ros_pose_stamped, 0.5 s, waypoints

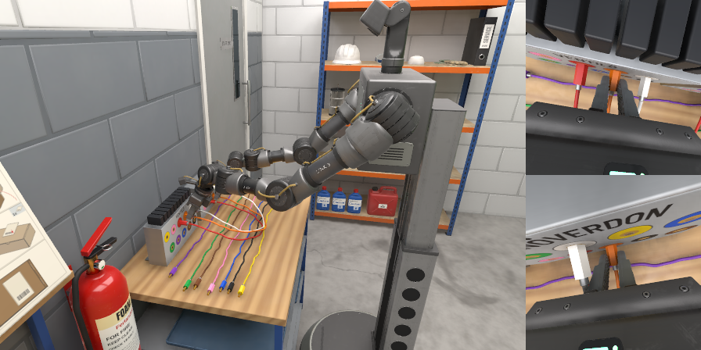R 729 -193 58, 47 0 -89, -1 -100 0, 15. L 730 102 119, 47 -1 -88, -1 -100 1, 15. Base. Camera 213 1126 771, 20 -90 -40, -98 -22 0
right_pose: {position: {x: 0.7286, y: -0.1932, z: 0.0576}, orientation: {x: -0.971, y: 0.006, z: -0.240, w: 0.000}}
right_gripper: {position: 0.0149}
left_pose: {position: {x: 0.7302, y: 0.1016, z: 0.1189}, orientation: {x: 0.970, y: -0.006, z: 0.242, w: 0.004}}
left_gripper: {position: 0.0149}
base: {forward: 0.0000, left: 0.0000, turn_left: 0.000}

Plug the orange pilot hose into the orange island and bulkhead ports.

right_pose: {position: {x: 0.7277, y: -0.1933, z: 0.0584}, orientation: {x: -0.971, y: 0.006, z: -0.241, w: -0.001}}
right_gripper: {position: 0.0299}
left_pose: {position: {x: 0.7294, y: 0.1015, z: 0.1196}, orientation: {x: 0.970, y: -0.006, z: 0.242, w: 0.004}}
left_gripper: {position: 0.0299}
base: {forward: 0.0003, left: 0.0000, turn_left: 0.000}
